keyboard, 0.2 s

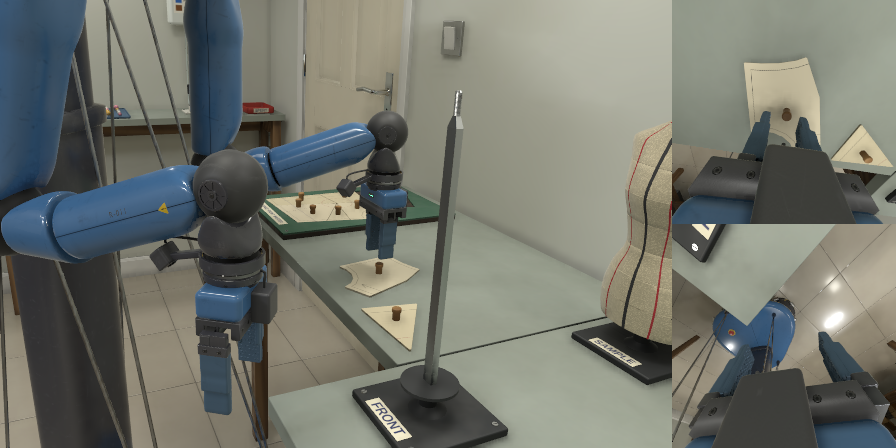R -102 383 576, 0 100 0, -19 0 -98, 94. L 97 402 1042, 0 100 0, 42 1 -91, 38. Base. Camera 456, 1 32 95, 100 -3 0

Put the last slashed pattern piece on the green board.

L> d1 f5 s4 q1
